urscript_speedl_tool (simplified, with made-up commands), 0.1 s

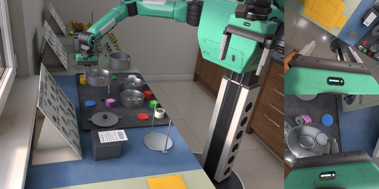R -244 587 1309, 0 100 0, -96 0 -27, 3. L 295 217 669, 0 100 0, -60 0 80, 110. Base. Camera 1504, 5 46 89, 99 -10 0

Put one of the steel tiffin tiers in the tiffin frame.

right: speedl(in_tool([0.205, -0.107, -0.084, -0.01, 0.02, -0.06]), a=5)
right: rq_move(255)
left: speedl(in_tool([0.000, 0.000, 0.000, 0.00, 0.00, 0.00]), a=5)
left: rq_move(0)
set_base([0.000, 0.000, 0.00])
